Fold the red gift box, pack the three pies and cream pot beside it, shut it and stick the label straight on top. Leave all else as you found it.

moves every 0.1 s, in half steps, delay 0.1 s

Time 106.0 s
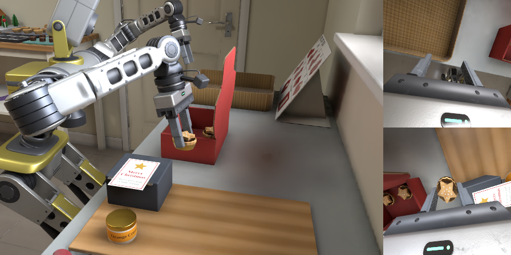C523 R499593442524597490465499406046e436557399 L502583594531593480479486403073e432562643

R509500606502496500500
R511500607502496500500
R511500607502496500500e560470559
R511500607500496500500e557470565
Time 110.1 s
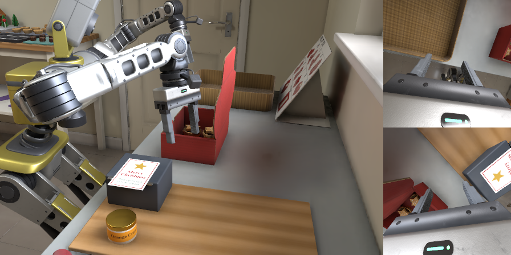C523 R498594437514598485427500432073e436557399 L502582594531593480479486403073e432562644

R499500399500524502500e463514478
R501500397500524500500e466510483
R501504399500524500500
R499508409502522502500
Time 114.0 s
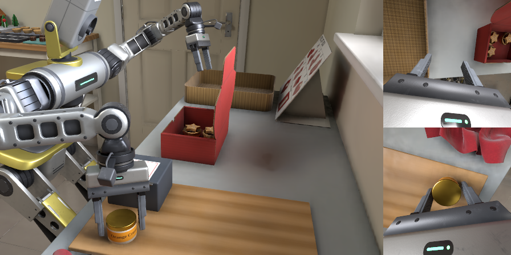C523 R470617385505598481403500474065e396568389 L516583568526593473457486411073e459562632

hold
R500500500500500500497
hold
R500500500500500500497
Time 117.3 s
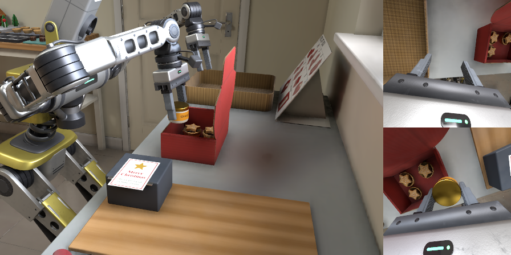C523 R496589472517598493464499407058e444546422 L516583568526593473457487411073e459562632

R516566555502484498500e532522527
R508590525502492500500e521532505
R501598506
R500594500
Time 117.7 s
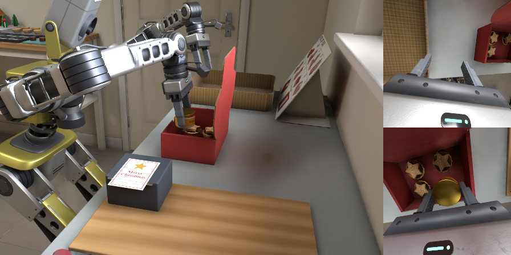C523 R499605483518598495474500403058e449552425 L516582568526593473457486411073e459562632

R500572498
R500546498
R500520500
R498506500
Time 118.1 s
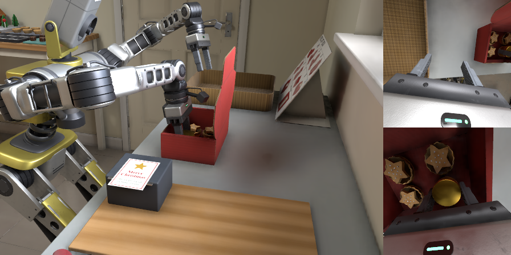C523 R500618482518598495474500403058e451558424 L516583568526593473457486411073e459562632

hold
hold
R500500500498500500516 L527494466497508492460
R500498500 L555488431493516481460
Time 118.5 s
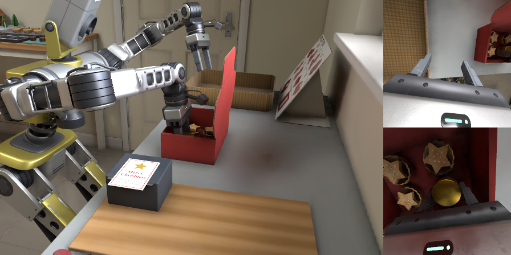C523 R499619482518598495474500403058e451558424 L517582567526593473456486411073e460561631

R500494498500500500500 L565486415491520476460
R500484500 L565486415491520476466
R500450500 L567486415491520476500e537466457
R500414498 L567486415491520476500e537468455
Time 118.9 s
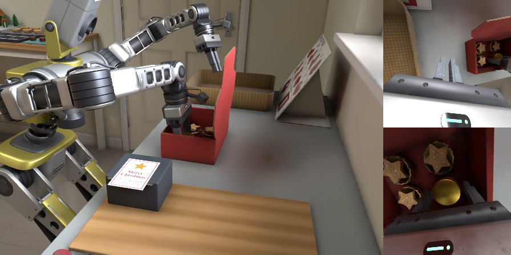C523 R499616482518598495474500403074e450556425 L530580550536586463442490419000e469553622

R498396488500498498500 L565484416492520475500
R495406477501494496500 L560486422491520476500
R495444481501496496500 L538490449494512485500
L515496480
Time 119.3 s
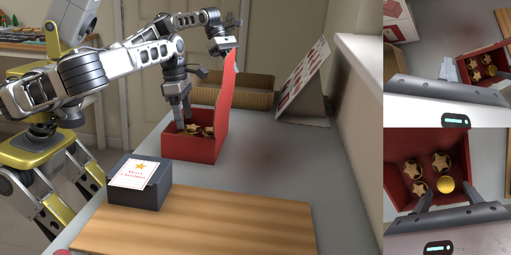C523 R499596479521598496476501403074e446548423 L543577533543577453430496429000e476550613

R500498502
hold
R499500492500498498460
R492494458499492492460
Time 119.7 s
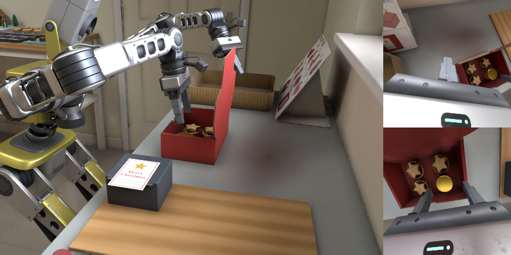C523 R499595479521598496476501403073e445548422 L544577532544576453430496429000e476550613

R484488419500484484460
R478490400503480480467e416518409
R477496398503480480500
R481498398501480480500
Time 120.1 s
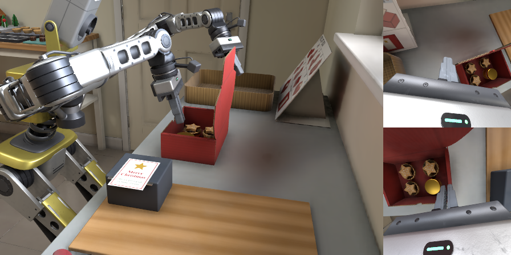C523 R495593462533595500488504401000e429552405 L544577532544576453429496429000e476550613

R486494399499478478500
R512482415501478476500
R544466436501476476500
R574454464499476478500
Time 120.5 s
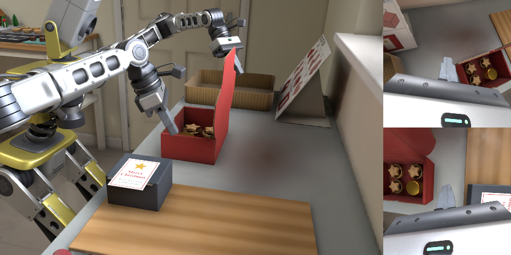C523 R495591443548587508505506400000e414560394 L544576532544576453429496429000e476550613

R591446487499478478500e532492515
R599444498501480478500e545486523
R593448499501482480500
R559468500502488488500
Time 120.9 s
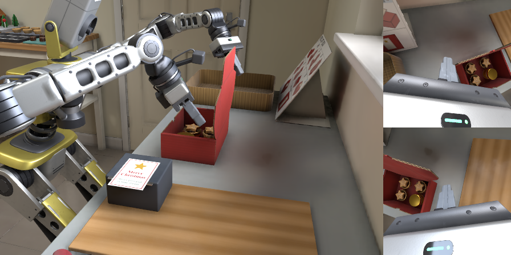C523 R515579439559579517522504403000e423558398 L544576532544576453430496429000e476550613

hold
R502496502500500498500
R500498502
R500500502
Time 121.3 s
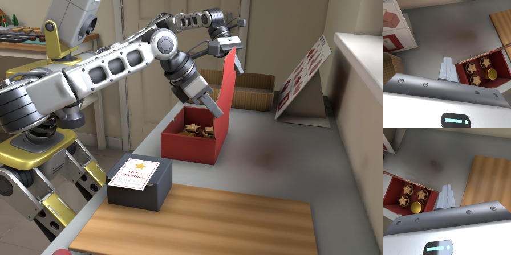C523 R519576439561577519526504403000e424558399 L544576532544576453430496429000e476550613

R498502512 L493500493
R497502524 L486500488
R490500525 L479500489
R483500520 L477500495500500502500
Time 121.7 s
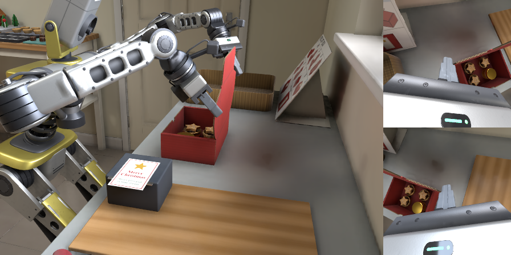C523 R519577442561576519526504403000e425558399 L542577530544576453430496429000e476549613

R469502516503500507500 L465502501501502508500
R459506518510498516500 L457504504500502516500e489496508
R456508524515496524500 L449508501500502528500
R459510530520496531500 L448510494499504536500
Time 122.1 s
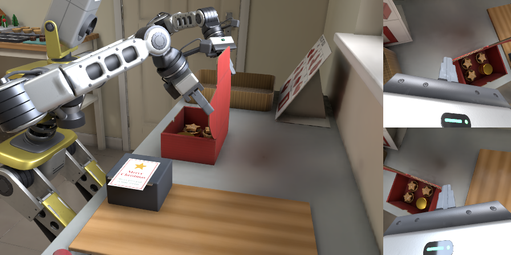C523 R512577445556580522525509404000e423558399 L535577531537580453430491429000e474549615

R474506539521500533500 L460506480496502540500
R490502541522504531500 L472500470496496538500
R498502538521508523500 L478502469496492530500
R497504534518510517500 L480506473495488523500
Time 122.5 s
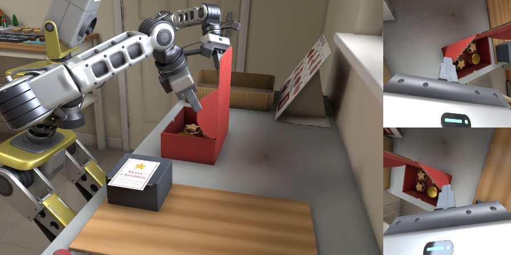C523 R507577452538586534520528406000e428557402 L527577528516586452436472429000e477547610

R495504532514512514500 L481504475495488519500
R497504532514514514500e511492510 L482504473495486519500
R506504543516520516500 L483502461495480521500
R514500544516522514500 L490500456493478519500e508482473
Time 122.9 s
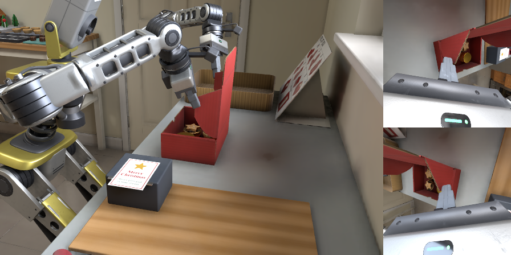C523 R506578459533586539507539408000e431556404 L523578522508586450449460424000e479546607

R514498500507510505500 L513498492495492507500
R516496448497494495500 L539494536499506494500
R532490432495492493500 L562488543501508492500
R552484447 L572484521
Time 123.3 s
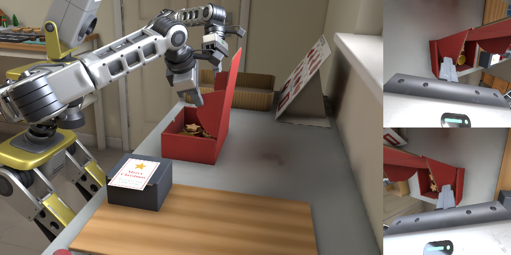C523 R510577456532585541502542409000e432556405 L528577523508585448453457423000e480547606

R555482482 L558482488500500500500
R547482511500502500500 L535484467500496500500
R528488516 L516490474e508484471
L506496489
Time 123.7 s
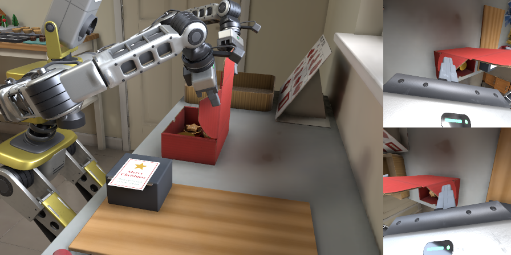C523 R520573453533585541502542409000e439554411 L538574520508585448453457422000e484545597

hold
L498500500
R500500502500502500500 L498498500
R499498510502504500500 L495498491498498500500
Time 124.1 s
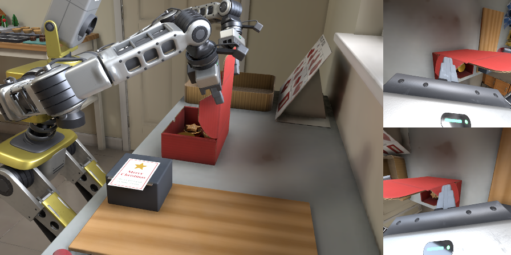C523 R521573454533585540502542409000e439554411 L538573520509585448454458422000e484544597

R497498520504506501500 L488498482496496501500
R495498521510512501500 L485500482493488507500
R493498521513520506500 L484500486492480511500
R493498517513522508500 L486500488492480513500
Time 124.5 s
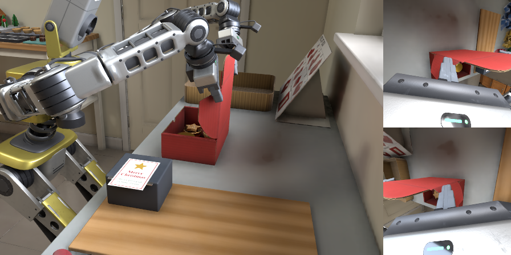C523 R520573457535584542495546412000e438555410 L536573517509584446460454421000e483544598

R495498519511518506500 L486498488494482511500
R489500521510510503500 L479502489495488509500
R476504523508504503500 L469504491495494507500
R460510524e477500480 L453510501497500506500e484500526
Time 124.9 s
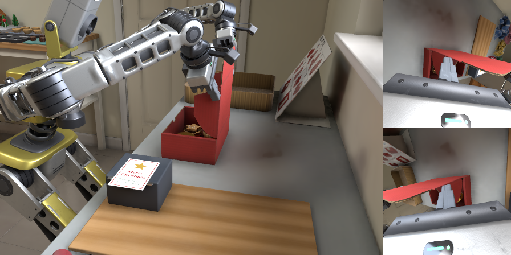C523 R518574460536582544483552416000e436555408 L533573515510582444473448419000e482544601

R444518526503498505500e467500475 L438518509499502504500e479502535
R431532528503496507500 L426532511501504506500e478510541
R427546530503496508500 L421544513503504510500e480516542
R429560528503496510500 L426560511502504512500e483520536
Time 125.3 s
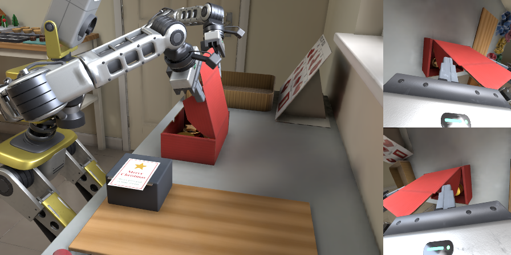C523 R505577464534583545481553417000e428556402 L520577518507583444474447419000e477546610

R437570527504496513500 L434570509502504512500
R450578523502496512500 L447578506504504511500
R465574519501498510500 L461572502505502509500
R492524511501498506500 L488524496501502506500
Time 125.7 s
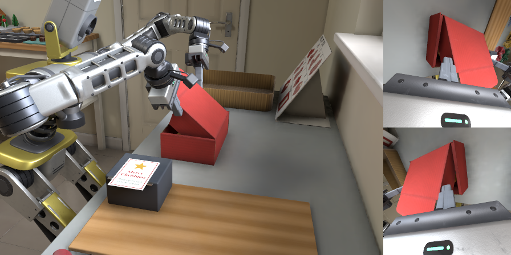C523 R493591467528585545478552417000e423562398 L508591522501584446477448418000e475551615

R518468501504496501500 L513470492498504502500
R531444492507494497500 L529444492494506499500
R530450486507492497500 L533450497494508501500
R517468478506490501500 L529468510495510503500e508494489
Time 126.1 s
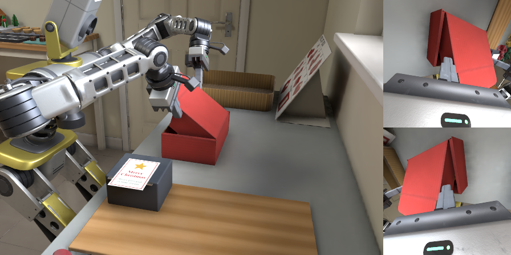C523 R496586466526584548480554418000e426560399 L511586521498584445476446419000e476550613

R506484475506486503500 L519484519497512504500
R499492482504490501500 L508492515497510504500
hold
L500500502
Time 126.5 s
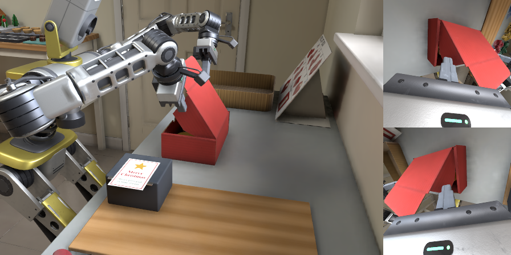C523 R497582462522582553485556419000e426561399 L514582524492582444471444422000e477550613

hold
hold
hold
R536520487500498502500 L484464500502492486500
R571540474499498506500e547508527 L468428499504484472500
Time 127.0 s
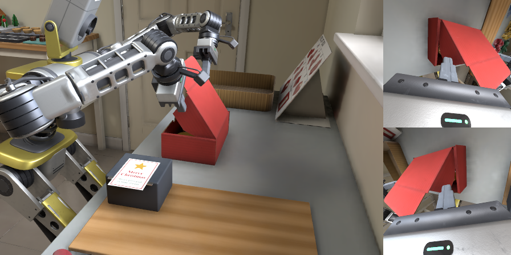C523 R498582462522582553485556418000e428561400 L514582524493582444472444422000e476549613

R584550468499498506500 L460412498503480468500
R584548468497498504500 L460416496503480468500e456456510
R582550476497498506500 L462420486505480468500
R576550489497498506500 L462430468505480468500e475448478
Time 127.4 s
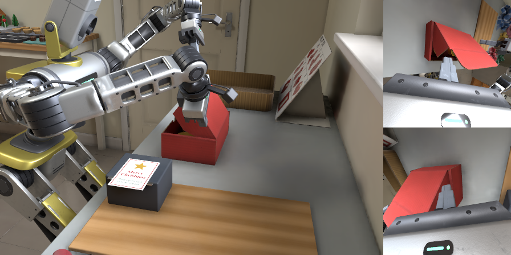C523 R516593455517584552485554418000e441565409 L505563523521582447471453417000e467539615

R559544523 L466450440504482470500e492446456
R536536556500500502500 L472468417502484474500e504442432
R517530565 L474482403501486478500e510444417
R506526557500500502500 L476492401501488482500e503444408
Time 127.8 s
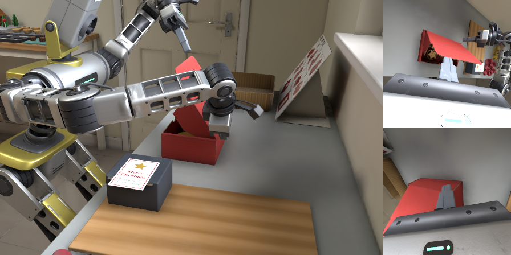C523 R526602462514584552484553417000e450567418 L499554509544577454473462412000e466527602

R501516535 L478500402502492486500e496448404
L477502406501494490500e490456405
L482508413499496494500e491468412
L489512424499496494500
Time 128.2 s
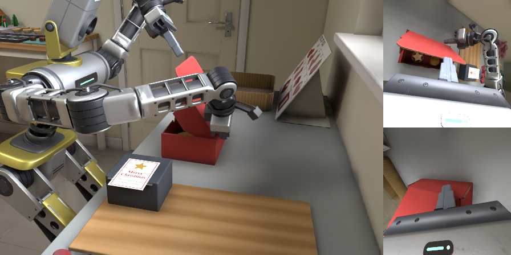C523 R526605468513585552484553417000e451568420 L494554489554573458476466409000e465518582

L494510455
hold
hold
hold
